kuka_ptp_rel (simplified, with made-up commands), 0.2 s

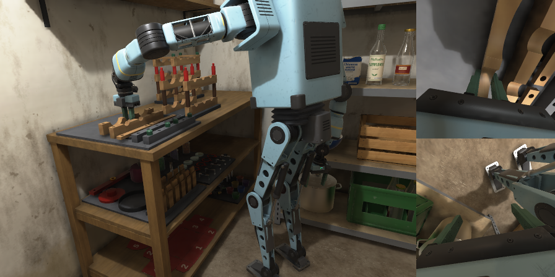R joints -10 17 -44 40 -163 8 -132, -26 -262 432, 6 13 -99, 31 94 14, 110. L joints 73 72 -88 75 88 -67 -62, 415 569 876, 0 0 -100, -91 -42 0, 24. Torso joints 515. Base. Camera -734 999 1172, 76 -57 -32, -61 -79 -4

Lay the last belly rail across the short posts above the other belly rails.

R: PTP_REL {A1 -0.02, A2 -0.01, A3 0.03, A4 0.03, A5 -0.03, A6 0.06, A7 0.00}
L: PTP_REL {A1 2.66, A2 2.19, A3 1.87, A4 3.12, A5 -0.35, A6 -4.57, A7 0.85}
L: GRIP(0.8)
